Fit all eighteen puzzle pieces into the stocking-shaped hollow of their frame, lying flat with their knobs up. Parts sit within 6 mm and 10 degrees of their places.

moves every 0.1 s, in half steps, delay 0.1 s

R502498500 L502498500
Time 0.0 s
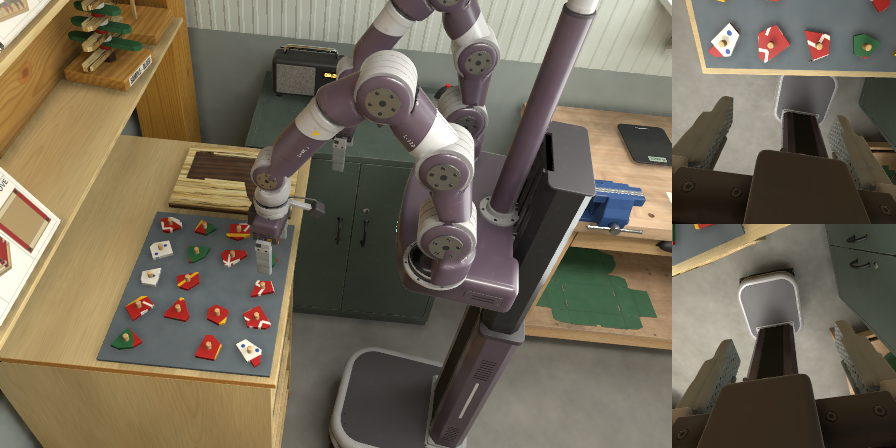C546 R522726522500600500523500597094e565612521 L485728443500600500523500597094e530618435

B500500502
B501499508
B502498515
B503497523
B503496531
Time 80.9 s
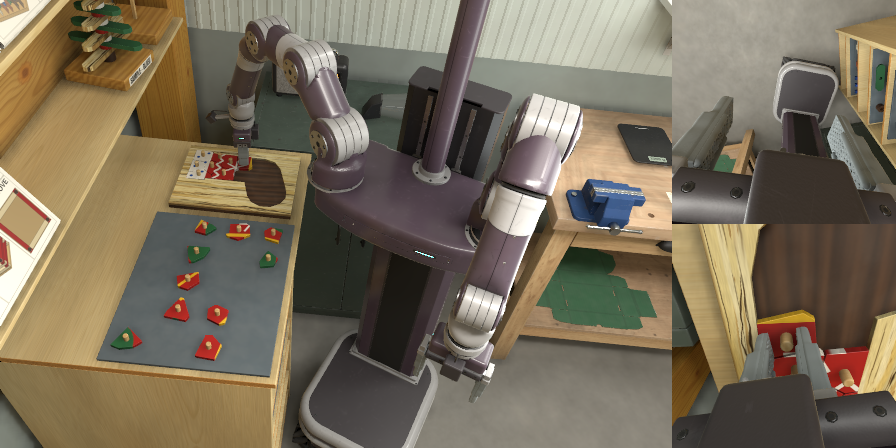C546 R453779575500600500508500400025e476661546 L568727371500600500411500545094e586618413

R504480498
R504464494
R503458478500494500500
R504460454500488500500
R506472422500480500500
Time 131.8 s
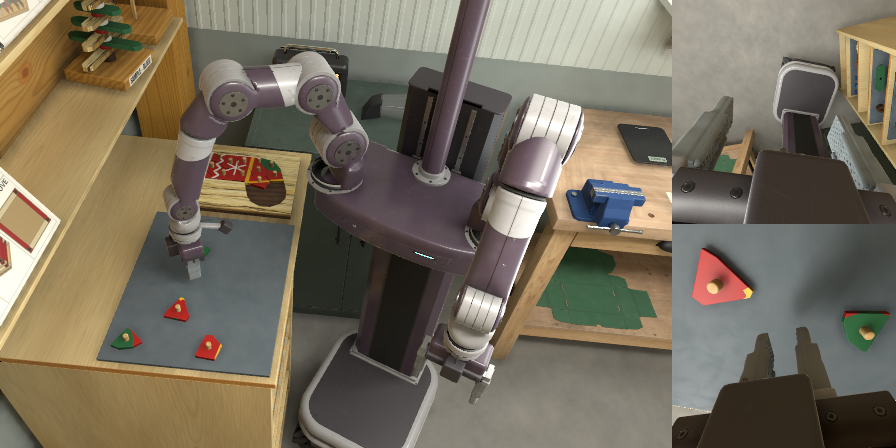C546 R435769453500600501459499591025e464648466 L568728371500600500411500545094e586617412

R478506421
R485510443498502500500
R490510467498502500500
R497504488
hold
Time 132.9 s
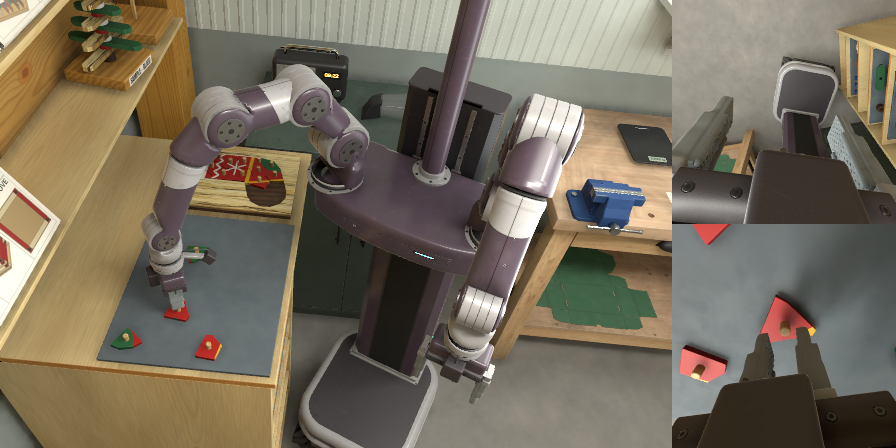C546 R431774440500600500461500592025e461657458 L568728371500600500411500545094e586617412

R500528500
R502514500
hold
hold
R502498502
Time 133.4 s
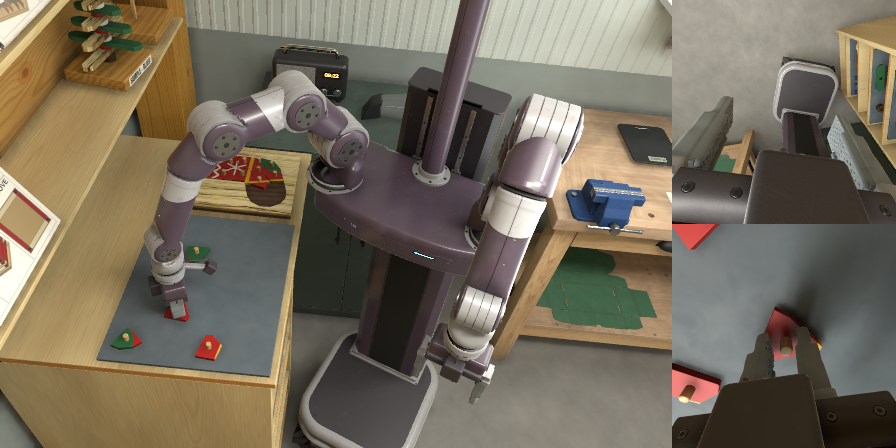C546 R431780440500600500462500592025e460660457 L568728371500600500411500545094e586617412

hold
hold
R502498502
hold
hold
hold
R502498502500500500475
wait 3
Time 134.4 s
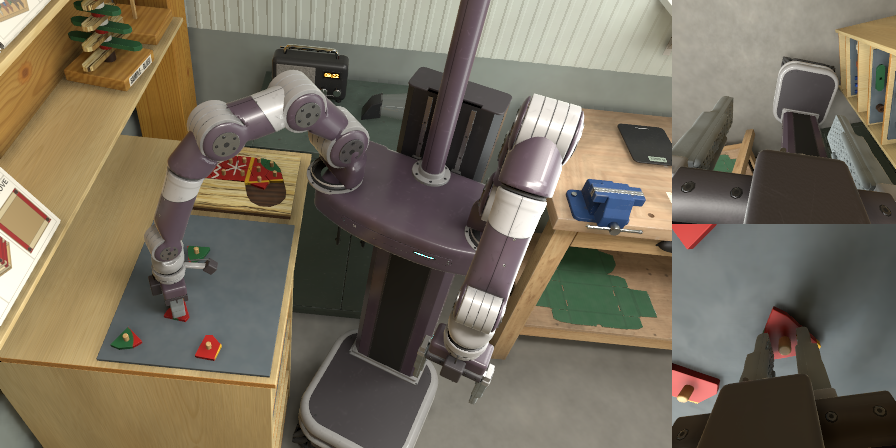C546 R431780440500600500462500592011e460660457 L568728371500600500411500545094e586617412

hold
hold
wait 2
R502476502
R504456506498498500500
R511450527500494498500
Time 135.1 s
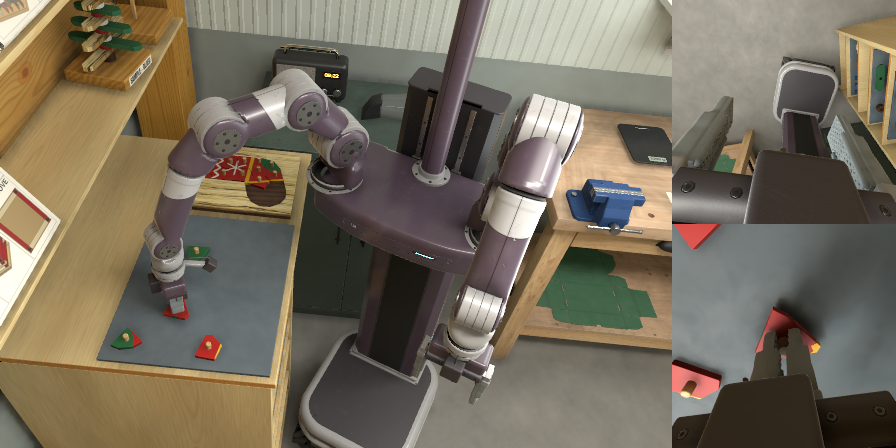C546 R431775440499600500461500592011e461656458 L567728371500600500411500545094e586617412

R520456551500490498500
R530470581500484500500
R537488608502478500500
R540496620502474500500
R542500622502474498500
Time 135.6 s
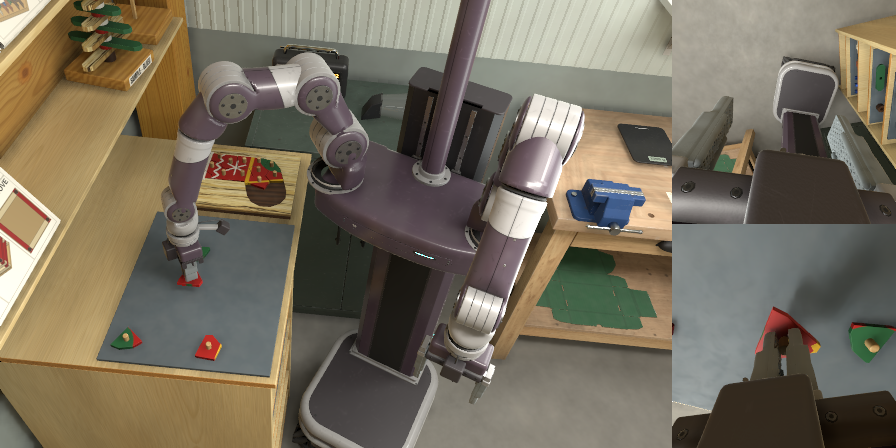C546 R438769463499600499446501584011e464646473 L568728371500600500411500545094e586617412

R542500620502474498500
R542500620504474500500
R542500620504474500500
R542500622502474500500
R542498620502474500500
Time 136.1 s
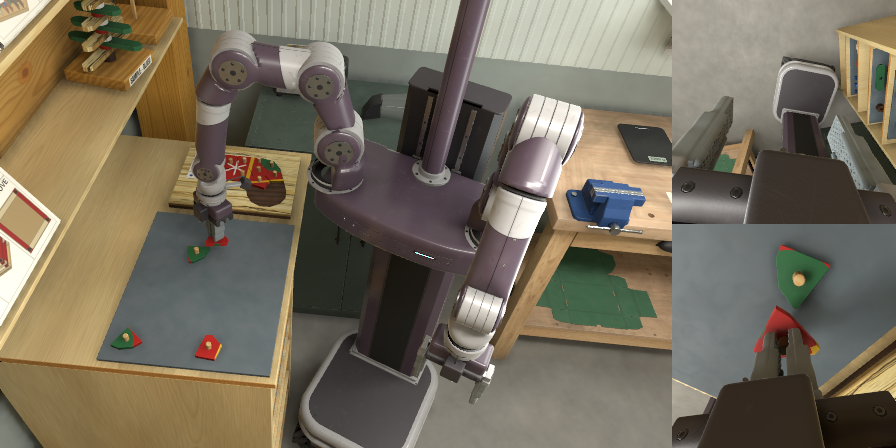C546 R448769495500600499427501568011e466643495 L568728371500600500411500545094e586617411

R542498620504474500500
R544500620504474498500
R542500620502474498500
R542500622502474498500
R541502618504476500500
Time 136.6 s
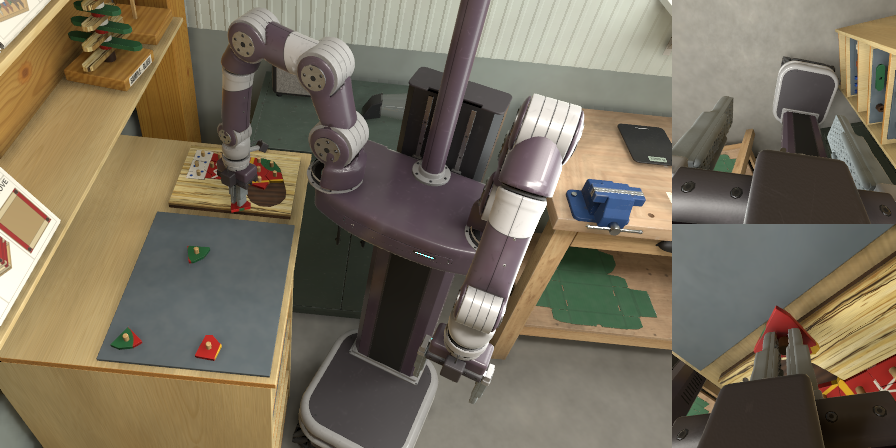C546 R459769527500600498412501548011e474643519 L568728371500600500411500545094e586617411

R534506594504480500500
R527514569502484498500
R516528543502490498500
R507536522
R502524508
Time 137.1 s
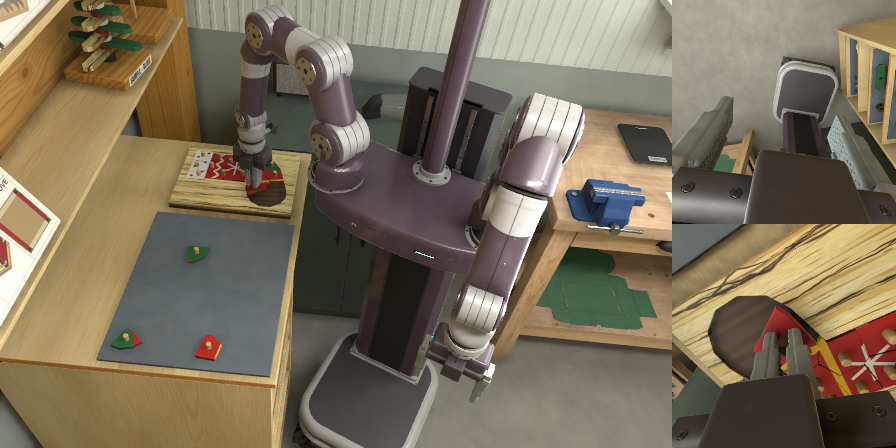C546 R464775544500600499407501537011e478649531 L568727371500600500411500545094e586617411

hold
R502500498
hold
hold
hold
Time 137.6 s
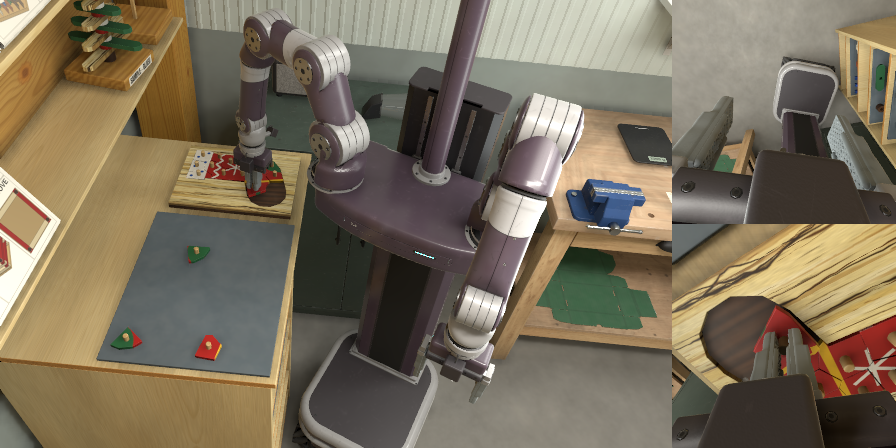C546 R464776544500600500407500537011e477650531 L568727371500600500411500545094e586617412

hold
hold
R502498498
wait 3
R502500500500494500500
R502504500500486500500
R502506500500486500500
R502508500502492502500
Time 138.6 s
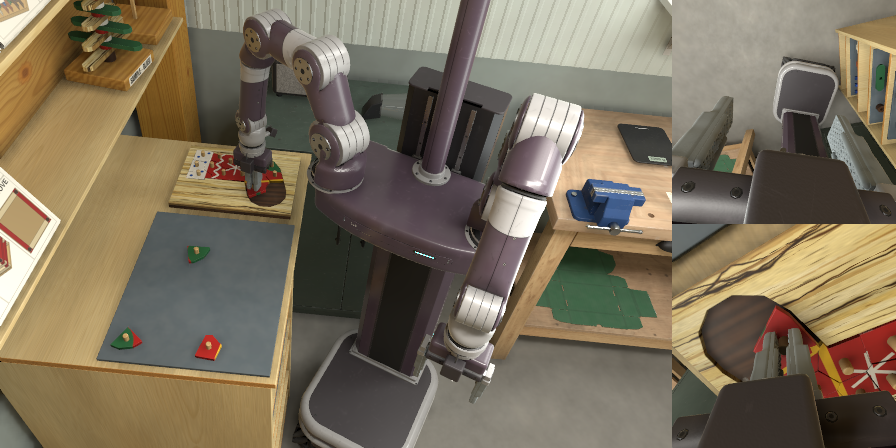C546 R464777544500600499405501531011e477651532 L568727371500600500411500545094e586617412

R500508500
R496506502500500500500
R496504504
R498502502
hold
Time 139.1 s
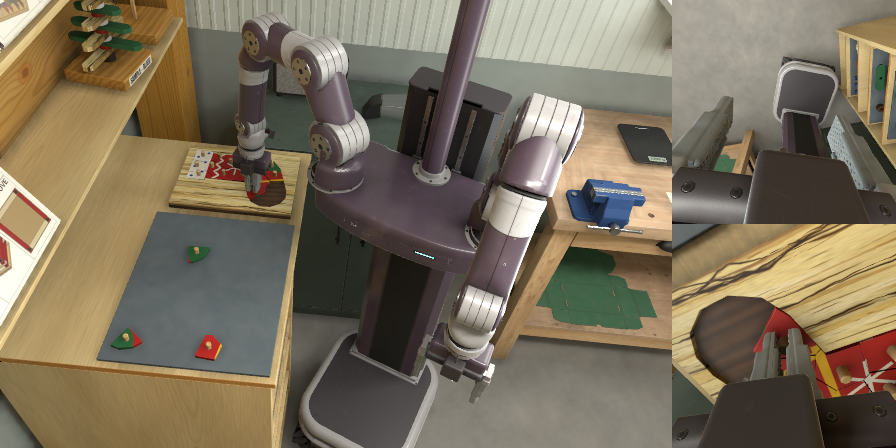C546 R464779544500600500404500529011e476653532 L568727371500600500411500545094e586617412

R500500500
hold
hold
R500500500500500500514
hold
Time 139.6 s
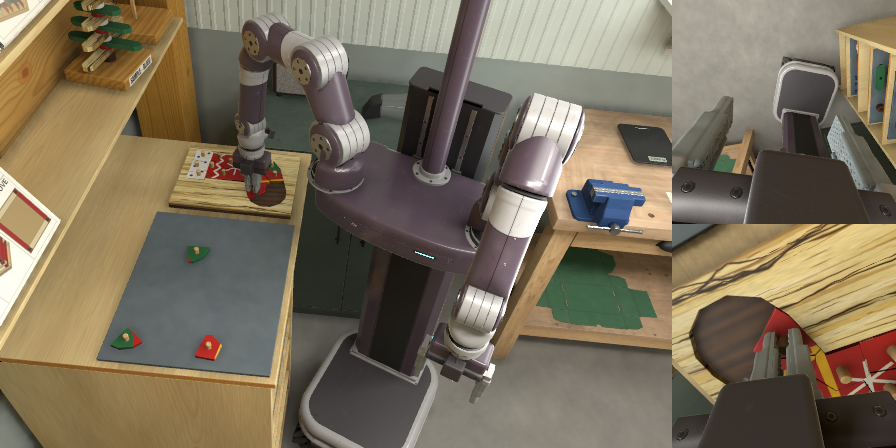C546 R464779544500600500404500529011e476653532 L568728371500600500411500545094e586617411

hold
hold
R502488498
R504470496e513476487
R499456486502502500500e515464473
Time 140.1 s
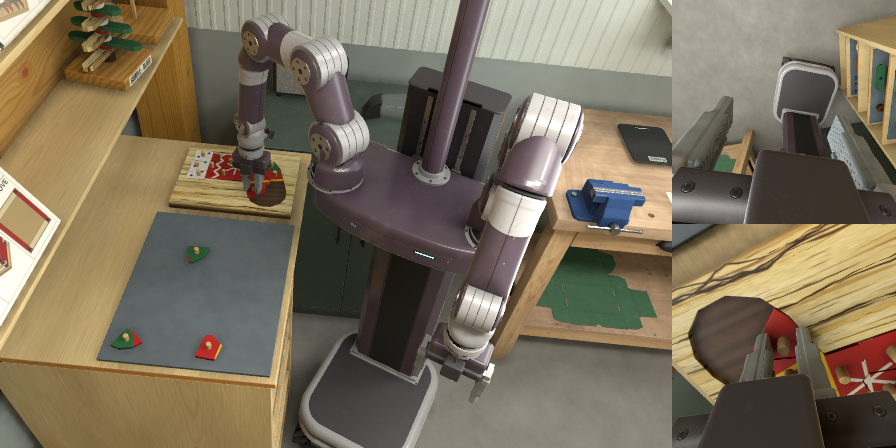C546 R463777544500600500404500529025e477650531 L568727371500600500411500545094e586617412

R489454469500506500500
R475466445500510500500
R460484418500514500500
R452494404498516500500
R453498400498518500500
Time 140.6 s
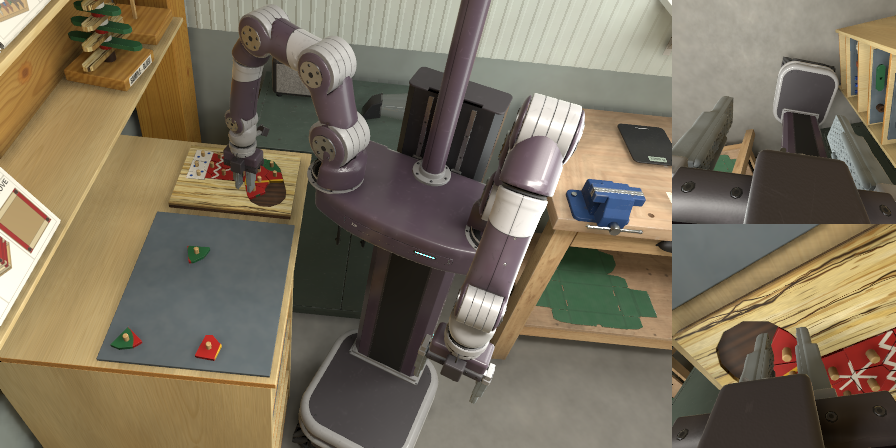C546 R457769530500600501407500537025e473644517 L568727371500600500411500545094e586617412

R451500400498518502500
R451500398498518502500
R451498398498518502500
R451498398496518502500
R454500404496516502500
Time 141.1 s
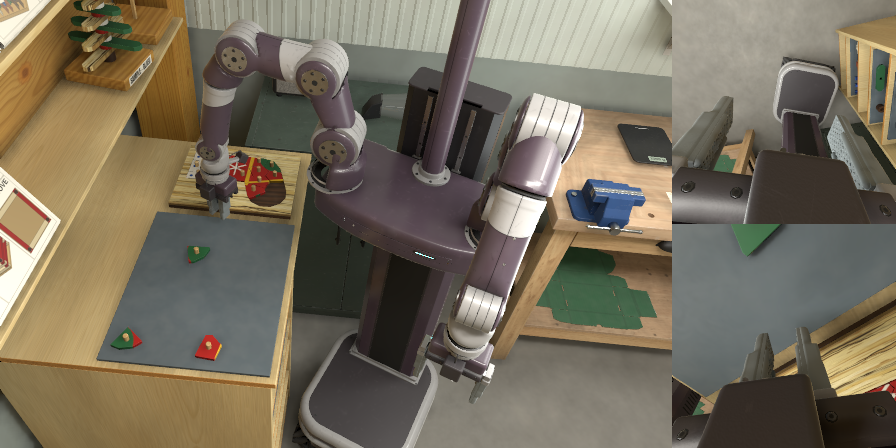C546 R443769503500600502415499553025e465644497 L568728371500600500411500545094e586617412

R462504418496514500500
R469506436498512500500
R478510457498508502500
R487510473498504502500
hold
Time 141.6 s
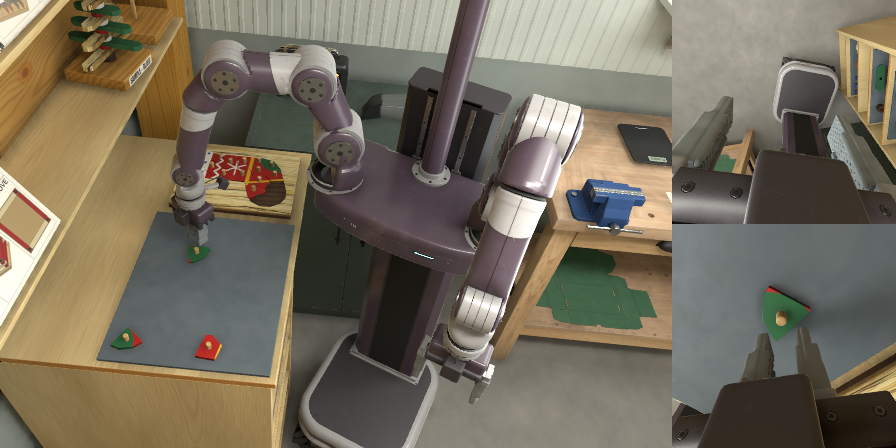C546 R434771485500600501421499561025e461648487 L567728371500600500411500545094e586617412

hold
hold
hold
hold
R502498502
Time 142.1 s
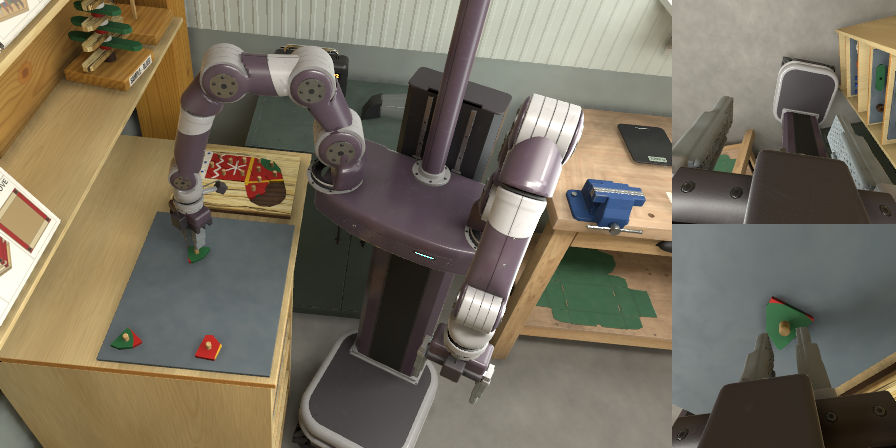C546 R434771484500600501421500562025e461648487 L567728371500600500411500545094e586617412

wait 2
R504518502
R504536502
R502536500
R502528500
R502516500
